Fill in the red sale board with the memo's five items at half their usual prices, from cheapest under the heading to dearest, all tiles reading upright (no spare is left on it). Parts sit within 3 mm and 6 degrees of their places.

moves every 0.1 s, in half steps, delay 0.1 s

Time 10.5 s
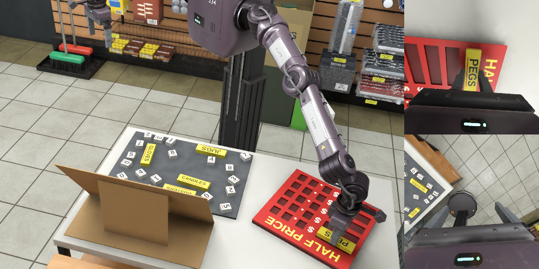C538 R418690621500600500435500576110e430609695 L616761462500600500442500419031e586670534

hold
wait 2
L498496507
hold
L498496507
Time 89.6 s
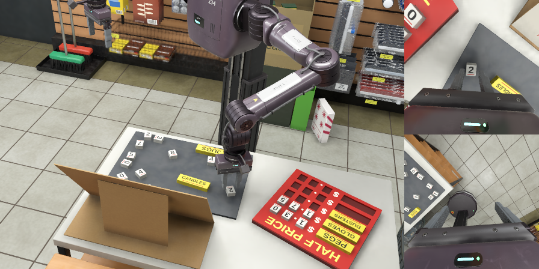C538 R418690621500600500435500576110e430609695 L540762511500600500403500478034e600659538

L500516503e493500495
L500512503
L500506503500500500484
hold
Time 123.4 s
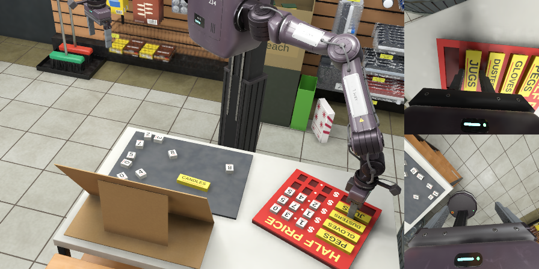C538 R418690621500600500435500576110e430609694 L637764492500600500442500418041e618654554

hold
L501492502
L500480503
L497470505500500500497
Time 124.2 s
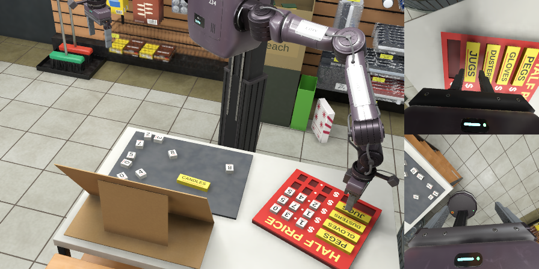C538 R418690621500600500435500576110e430609695 L632757494500600500443500418034e622651559

L403498548500494500500
L391498553500492500500e516502526
L388498555500492500500e513506523
L386500556500494503500e507506512
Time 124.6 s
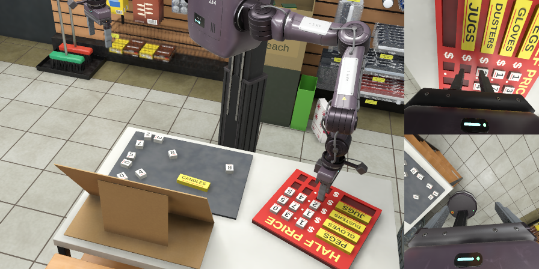C538 R418690621500600500435500576110e430609694 L610757505500600500447500415034e627649566

L387498558501494502500e500506497
L386498556500492500500e494506487
L386500556500492500500e488512476
L388498555501492502500e481516467
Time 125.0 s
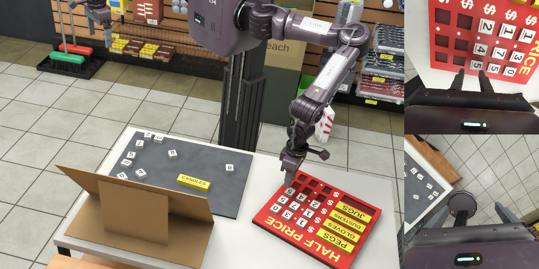C538 R418690621500600500435500576110e430609694 L585757517500600499452500412034e627651567

L386498556501492502500e471514454
L389500560500494500500
L389498560500494500500
L387498558501492502500
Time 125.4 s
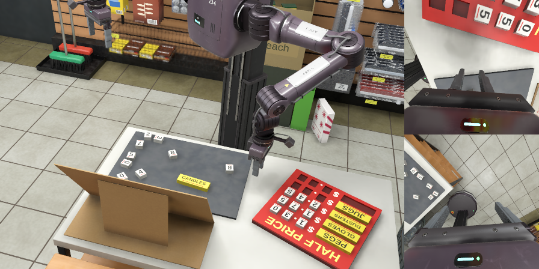C538 R418690621500600500435500576110e430609694 L559757530500600499457500410034e621654558

L389498560501492502500
L390498561500492500500
L389498560500492500500
L388498562500492500500e379520433
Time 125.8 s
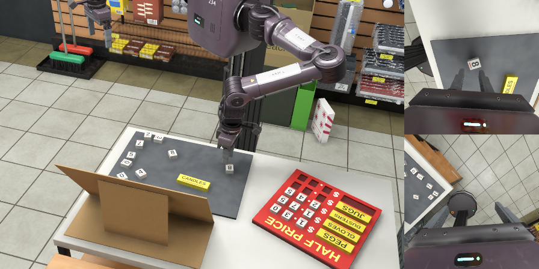C538 R418690621500600500435500576110e430609694 L534757543500600500462500407034e605658542

L390498564500492500500
L390496561500492500500
L391498563501492502500e357514477
L388498562501492502500e353494488
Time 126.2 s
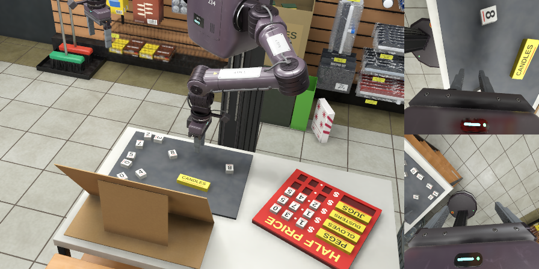C538 R418690621500600500435500576110e430609694 L509757556500600500468500405034e576663530

L388498562500492500500e348484503
L396498559498494501500e366492516
L409498553498494501500e392498523
L427498544e415492525
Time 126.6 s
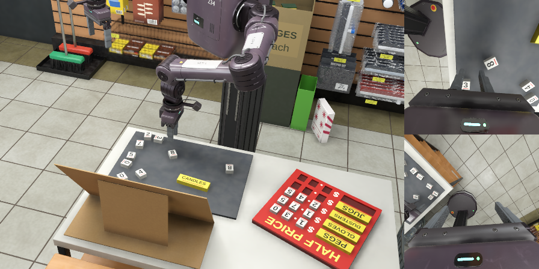C538 R417690621500600500435500576110e430609695 L483757570500600500474500403034e539661532

L449498529501498502500e436486523
L470502517501498502500e463490515
L486510509
L495512504
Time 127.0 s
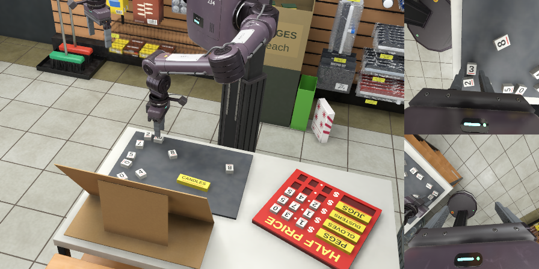C538 R417690621500600500435500576110e430609695 L474758575500600500476500403034e529660535

L501512502
L501506502
hold
hold
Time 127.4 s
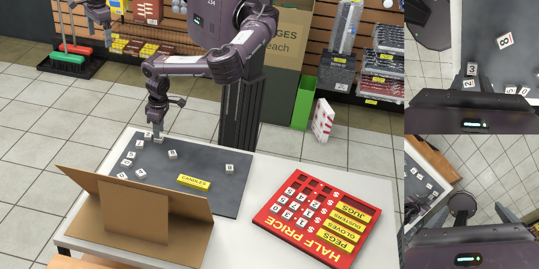C538 R417690621500600500435500576110e430609695 L474759575500600500476500403034e529661536

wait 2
L504500499
hold
L504500499
hold
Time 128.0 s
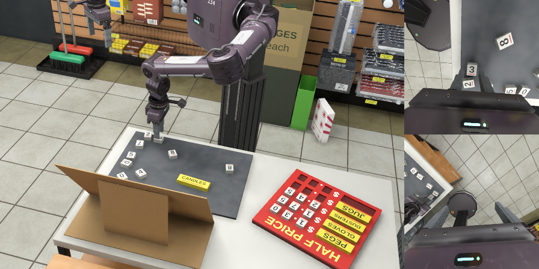C538 R418690621500600500435500576110e430609695 L475760575500600500476500403034e529661536

hold
L501508502
L500516500
L502518499
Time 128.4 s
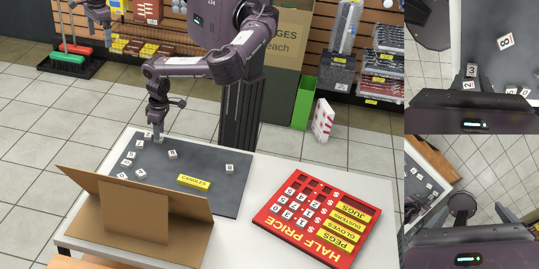C538 R418690621500600500435500576110e430609695 L475761575500600500476500403034e529661536

L503518500
L501512502
L501506502500500500484
L501502502
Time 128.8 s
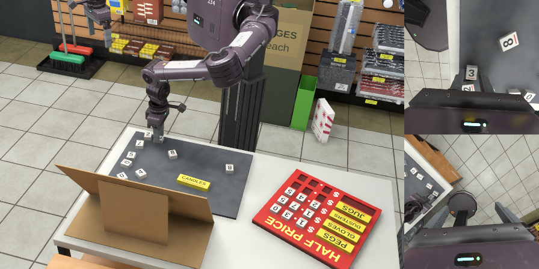C538 R418690621500600500435500576110e430609695 L474765575500600500476500403034e528663536

hold
hold
hold
hold
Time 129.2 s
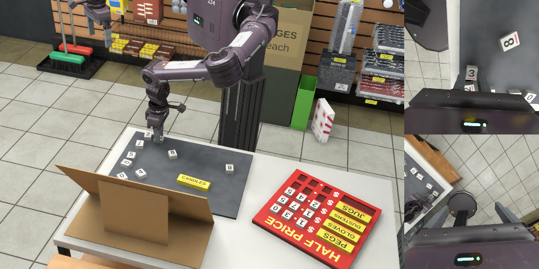C538 R418690621500600500435500576110e430609695 L474765575500600500476500403025e528664536

L503496500
L503484500
L504472499500500500490
L512464496500504500500
L525462490500508500500
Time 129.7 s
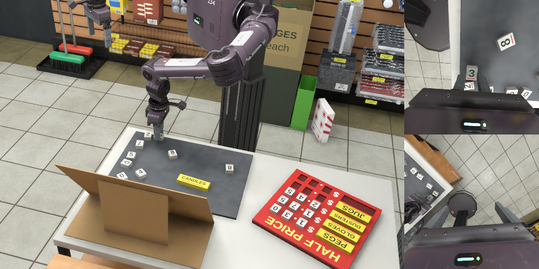C538 R417690621500600500435500576110e430609695 L475760574500600500474500403025e530661535

L546470478500518500500
L569484465500528500500e564474477
L592494451500536500500
L608496443500542500500
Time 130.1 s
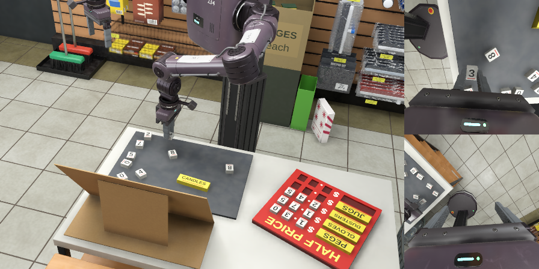C538 R417690621500600500435500576110e430609695 L487756568500600500459500409025e540657531

L614498441500544500500
L614500441499546498500
L613500439499546498500
L611500440499546498500
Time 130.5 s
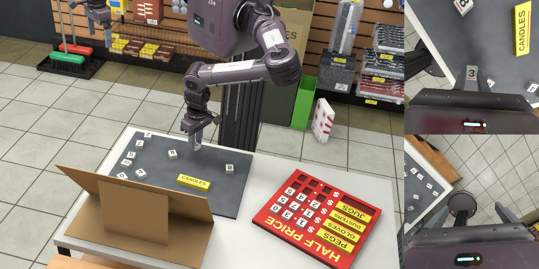C538 R418690621500600500435500576110e430609695 L515755553500600500427500431025e578655530

L613500442500546500500
L615500445500546500500
L616500447499546498500
L616498447499548498500
